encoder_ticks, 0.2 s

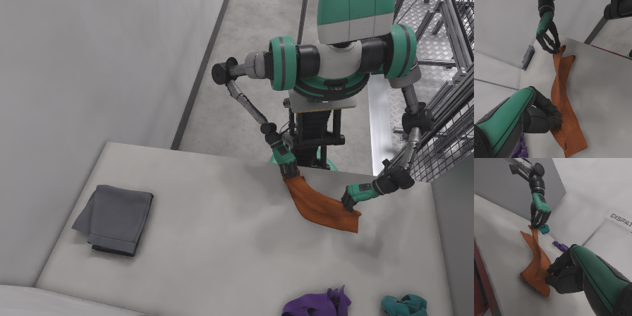R joints -50 46 -1 141 -19 -16 48, 319 -170 901, 48 21 -85, 79 32 52, 0, tips 15 38 125, 22 53 127, 3 53 126, -12 48 122, -28 49 110. L joints 39 27 -40 94 73 -73 -73, 482 27 922, 31 -13 -94, 27 96 -5, 0, tips 14 -41 125, 23 -53 126, 4 -53 127, -13 -47 122, -27 -49 109. Torso joints 321. Base. Camera 818 -356 1950, -49 -4 -87, 5 100 -8
1484,2570,2038,3653,1834,1862,2597,0,15,38,125,22,53,127,3,53,126,-12,48,122,-28,49,110,2489,2353,1595,3123,2878,1212,1219,0,14,-41,125,23,-53,126,4,-53,127,-13,-47,122,-27,-49,109,321,0,0,2048

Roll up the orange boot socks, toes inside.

1516,2507,2015,3643,1800,1876,2586,0,20,81,102,18,27,114,5,41,119,-12,47,122,-27,49,110,2498,2354,1601,3102,2889,1206,1201,0,17,-63,117,20,-40,121,5,-43,122,-13,-47,122,-27,-49,109,321,0,0,2048
